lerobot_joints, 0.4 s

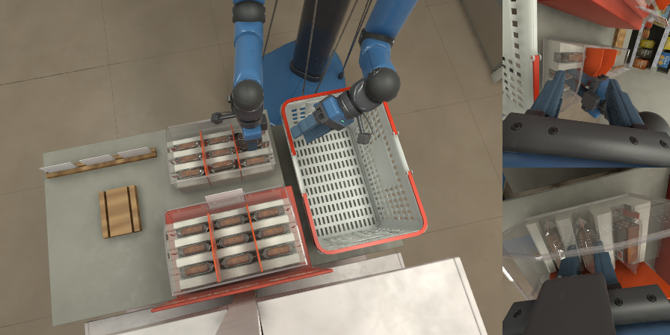R joints -28 20 93 2 -103 -101, 524 32 232, 15 12 -98, 76 63 19, 23. L joints 12 -4 136 38 -92 -134, 483 161 368, 61 -50 -61, 38 -50 78, 56. Torso joints 601. Base. Camera 828 198 1210, -23 -13 -96, -48 88 0
{"right_j1.pos": -28.3, "right_j2.pos": 20.3, "right_j3.pos": 93.4, "right_j4.pos": 2.0, "right_j5.pos": -102.9, "right_j6.pos": -100.7, "right_grip.pos": 25, "left_j1.pos": 12.1, "left_j2.pos": -4.1, "left_j3.pos": 136.0, "left_j4.pos": 38.1, "left_j5.pos": -92.5, "left_j6.pos": -133.9, "left_grip.pos": 60, "t1.pos": 601.1, "forward.pos": 0.0, "left.pos": 0.0, "turn_left.pos": 0.0}

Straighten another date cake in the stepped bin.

{"right_j1.pos": -28.2, "right_j2.pos": 20.7, "right_j3.pos": 95.5, "right_j4.pos": 2.0, "right_j5.pos": -105.3, "right_j6.pos": -100.8, "right_grip.pos": 25, "left_j1.pos": 12.1, "left_j2.pos": -4.1, "left_j3.pos": 136.0, "left_j4.pos": 38.1, "left_j5.pos": -92.5, "left_j6.pos": -133.9, "left_grip.pos": 60, "t1.pos": 601.1, "forward.pos": 0.0, "left.pos": 0.0, "turn_left.pos": 0.0}
